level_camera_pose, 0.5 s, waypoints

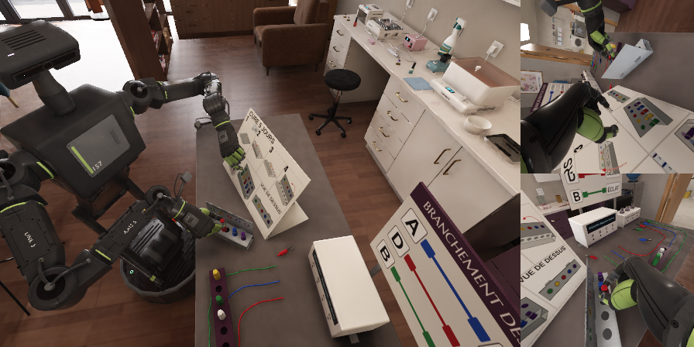R -129 732 407, 51 77 39, 61 0 -80, 2, tips 16 35 124, 16 59 125, 7 45 63, -10 43 56, -22 42 51. L -70 664 618, 57 82 -5, 9 0 100, 24, tips 15 -20 124, 15 -74 126, 7 -43 74, -10 -40 66, -21 -39 59. Base. Camera 842, 0 76 65, 100 0 0
R468683352551577539561500420002t500500500i500500500m500500500r500500500l500500500 L482666405557582495509500600024t500500500i500500500m500500500r500500500l500500500 B500500500

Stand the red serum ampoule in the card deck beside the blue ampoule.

R470685352545577545560511421000t501512496i502488496 L482666404557582495510499599024m500500499
